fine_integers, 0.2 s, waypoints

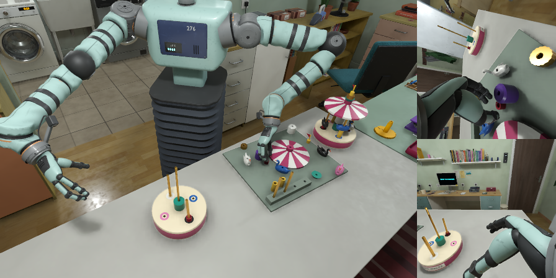R 644 -120 200, -35 62 -70, 88 47 -2, 81, tips 13 -10 103, 18 89 104, 3 90 105. L 288 378 47, 18 35 -92, -89 46 0, 25, tips 12 -20 105, 20 -58 106, 5 -58 106. Base. Camera 1002 263 711, -75 -12 -65, -18 98 2
64445,-11996,20035,-12428,-20583,-4996,8060,1274,-1040,10329,1781,8904,10426,342,8968,10526,28784,37829,4660,-14467,23773,2954,2536,1243,-2041,10491,1961,-5845,10576,515,-5829,10552,0,0,0

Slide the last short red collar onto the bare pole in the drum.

64453,-11995,20033,-12427,-20589,-4995,8060,1258,-1031,10331,1785,8896,10429,337,8961,10529,28791,37837,4582,-14463,23775,2952,2547,1221,-2072,10495,1959,-5851,10574,513,-5836,10548,-4,-2,-2
